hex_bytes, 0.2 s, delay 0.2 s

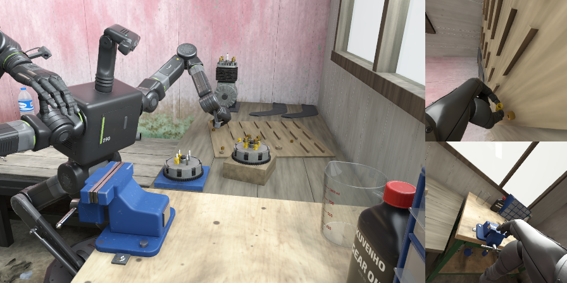R -368 238 821, 30 94 -17, 82 -35 -46, 96, tips 15 -12 123, 21 106 124, 4 106 125, -13 107 122, -28 104 102. L 39 509 1626, -28 71 65, -92 0 -39, 5, tips 15 -31 124, 16 -58 126, 7 -44 70, -10 -40 61, -21 -39 55. Base. Camera 541, 1 34 94, 100 -2 0

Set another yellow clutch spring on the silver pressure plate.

7FF8038038008008000008008008008008008008008008008008008008008008007D47FD7CF868937875FFF8008008007F980D806800800800800800800800800800800800800
